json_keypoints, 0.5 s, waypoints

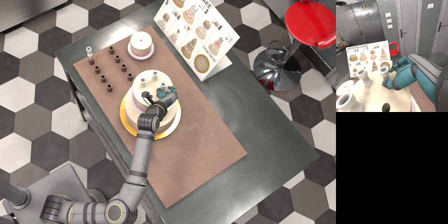R 621 172 285, 26 77 -58, 94 -33 -2, 17, tips 13 18 105, 13 59 106, 6 36 58. Base. Camera 201 -299 1570, 27 28 -92, 83 -55 8
{"arm": {"points": [589.8, 79.7, 354.8, 603.6, 178.2, 285.1, 638.2, 166.1, 284.5], "thumb": [12.6, 18.4, 104.6], "index": [12.9, 59.0, 105.8], "middle": [5.6, 36.4, 58.5]}, "base": [0.0, 0.0, 0.000]}

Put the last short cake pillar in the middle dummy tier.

{"arm": {"points": [570.6, 65.9, 417.2, 582.4, 165.1, 347.6, 621.0, 151.6, 346.8], "thumb": [12.7, 15.9, 104.6], "index": [12.7, 63.1, 105.8], "middle": [5.6, 36.1, 62.0]}}
